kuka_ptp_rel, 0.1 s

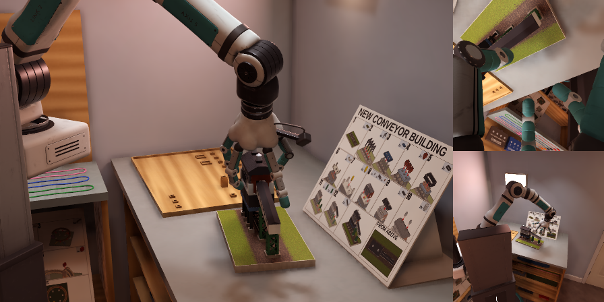R joints 83 32 94 19 64 136, 193 -519 211, 27 19 -94, -64 76 -3, 67, tips 0 -42 147, 113 -36 129, 25 34 147, -24 34 147, -110 -35 132. Torso joints 763. Base. Camera -912 -1141 661, 81 50 -30, 52 -85 -2

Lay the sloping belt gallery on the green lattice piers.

PTP_REL {A1 0.76, A2 -1.05, A3 1.67, A4 -0.08, A5 -0.40, A6 -0.86}
GRIP(67.7)
